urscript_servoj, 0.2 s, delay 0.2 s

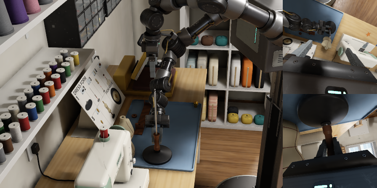R joints 56 11 -103 62 -6 7 60, 578 81 95, 26 80 -54, -95 31 0, 21. L joints 123 2 -123 79 -66 38 148, 578 77 464, 0 0 -100, 30 95 0, 110. Torso joints 892. Base. Camera 904 1485 1167, -16 -85 -50, -98 21 -5
servoj([0.9785, 0.1860, -1.7898, 1.0828, -0.1018, 0.1163, 1.0485]) # right
rq_move(206) # right
servoj([2.1448, 0.0389, -2.1383, 1.3778, -1.1520, 0.6628, 2.5785]) # left
rq_move(0) # left
set_torso([0.892])
set_base([0.000, 0.000, 0.0000])

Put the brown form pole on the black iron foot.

servoj([0.9327, 0.1951, -1.7551, 1.1281, -0.0596, -0.0155, 1.0638]) # right
rq_move(255) # right
servoj([2.1439, 0.0384, -2.1398, 1.3749, -1.1516, 0.6640, 2.5763]) # left
set_base([0.000, 0.000, 0.0004])
